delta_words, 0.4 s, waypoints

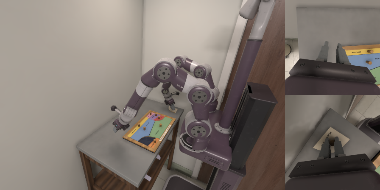R 301 667 1096, 44 89 13, 28 0 -96, 16. L -139 571 677, -40 84 37, 68 0 73, 27. Base. Camera 691, 1 44 90, 100 -3 0

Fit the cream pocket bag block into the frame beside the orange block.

R left 1 up 19 near 1 close 16 L right 0 B500500500
